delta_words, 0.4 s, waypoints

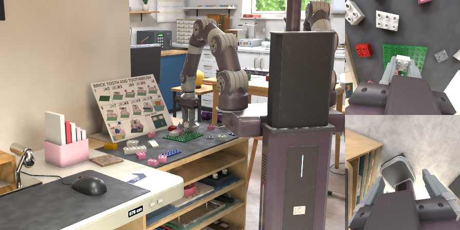R 613 463 2108, 0 100 -1, 99 0 -17, 94. L 76 532 2130, 1 100 0, 71 -1 -70, 30. Base. Camera 1319, 0 23 97, 100 0 0

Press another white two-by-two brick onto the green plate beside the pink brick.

R right 0 L left 29 down 5 away 4 ccw 7 tipleft 1 close 10 B500500500
